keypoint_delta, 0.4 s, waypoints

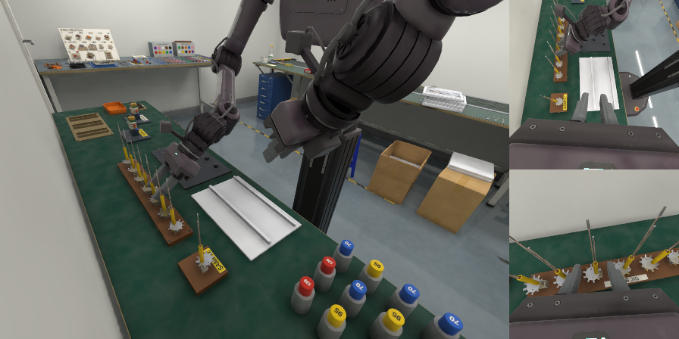R -230 378 465, -62 66 -42, -56 -1 83, 46. L 49 185 340, -33 79 52, 84 0 54, 20. Base. Camera 430, 3 54 84, 100 -6 0

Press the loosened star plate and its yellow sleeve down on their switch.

R485494506528513496517514488 L500500500500500500500500500 B500500500
